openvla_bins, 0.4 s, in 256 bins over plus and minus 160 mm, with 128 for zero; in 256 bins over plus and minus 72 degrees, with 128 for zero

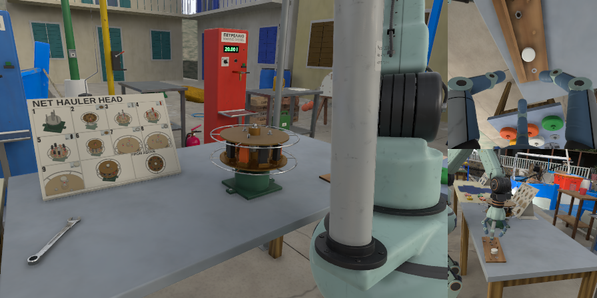R 576 -20 1016, 0 96 27, 30 -25 92, 63, tips 0 -40 142, 34 20 142, -34 20 142. Base. Camera 403, 2 -95 -31

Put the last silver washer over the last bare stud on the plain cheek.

155 170 147 128 128 127 114 128 128 128 128 128 128 128 128 128 128 128 128
